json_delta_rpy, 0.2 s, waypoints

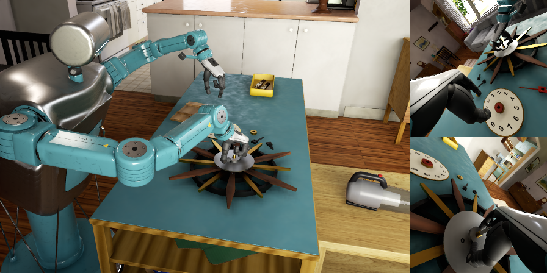R 671 95 43, -2 2 -100, 74 67 -1, 20, tips 16 22 107, 18 69 108, 6 45 62. L 543 394 162, 0 0 -100, -90 43 0, 24, tips 15 -20 124, 15 -74 126, 6 -44 74. Base. Camera 772 -893 655, -18 87 -47, 98 21 1

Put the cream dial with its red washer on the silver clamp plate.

{"right": {"position": {"x": 0.0, "y": 0.0, "z": -5.0}, "rotation": {"roll": 0.0, "pitch": -0.1, "yaw": 0.0}, "grip": 0.05, "thumb": {"thumb_x": 1.3, "thumb_y": 11.2, "thumb_z": -4.1}, "index": {"index_x": 1.5, "index_y": -13.5, "index_z": -6.1}, "middle": {"middle_x": 0.0, "middle_y": -0.7, "middle_z": 0.1}}, "left": {"position": {"x": -0.4, "y": 0.1, "z": 0.3}, "thumb": {"thumb_x": 0.1, "thumb_y": -0.1, "thumb_z": 0.0}, "index": {"index_x": 0.0, "index_y": -0.3, "index_z": 0.0}, "middle": {"middle_x": -0.1, "middle_y": -0.1, "middle_z": 0.2}}}
